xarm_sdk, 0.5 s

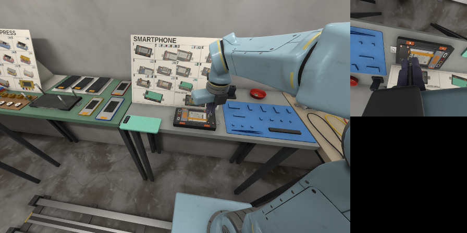R 384 114 100, 0 0 -100, -38 92 0, 7. Base. Head 8 46. Camera 20 196 426, 69 10 -72, 14 -99 0
arm.set_servo_cartesian([384.1, 114.1, 100.0, -179.9, -0.2, -157.6])
arm.set_gripper_position(82)
base.move(0.0, 0.0, 0.0)
head.move(8.1, 46.0)

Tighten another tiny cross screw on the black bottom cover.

arm.set_servo_cartesian([387.1, 111.0, 102.4, -179.7, -0.8, -110.2])
arm.set_gripper_position(6)
base.move(0.0, -0.1, 0.0)
